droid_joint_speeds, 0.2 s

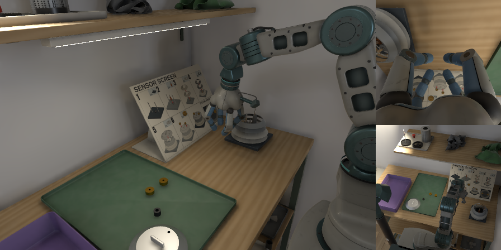R joints 83 -82 16 98 9 56 -53, 508 -205 126, 17 -9 -98, 71 70 6, 38, tips 0 -28 157, 28 0 158, 0 28 158, -28 0 158. Torso joints 594. Base. Camera 119 498 532, 55 -71 -45, -80 -60 -3

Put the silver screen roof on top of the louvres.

[0.02, -0.79, -0.44, 0.78, 0.23, -0.72, 0.60, 0.77, 0.000, 0.000, 0.000, 0.000, 0.000, 0.000, 0.000, 0.000, 0.000, 0.000, 0.000, 0.000, 0.000, 0.000, 0.000, 0.00]
